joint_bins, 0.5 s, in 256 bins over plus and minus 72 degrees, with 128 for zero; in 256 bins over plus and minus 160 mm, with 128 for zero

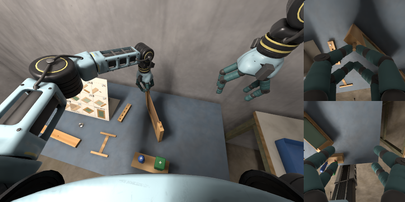R joints 110 72 -81 124 -69 109 -14, 359 -270 449, 0 0 -100, -34 -94 0, 68, tips 19 -42 131, 19 42 131, -19 42 131, -19 -42 131. L joints 90 9 -103 61 -85 80 -70, 555 37 237, 0 3 -100, -52 -85 -2, 2, tips 19 9 131, 19 -10 131, -19 -7 131, -19 4 131. Torso joints 831. Base. Head 0 55. Camera 125 -2 721, 57 0 -82, 0 -100 0

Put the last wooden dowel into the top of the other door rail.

128 128 128 128 128 128 128 156 128 128 128 128 128 128 128 128 128 128 128 128 130 128 129 129 129 130 128 21 128 139 131 128 112 133 128 114 133 128 143 134 128 128 128 128 128 128
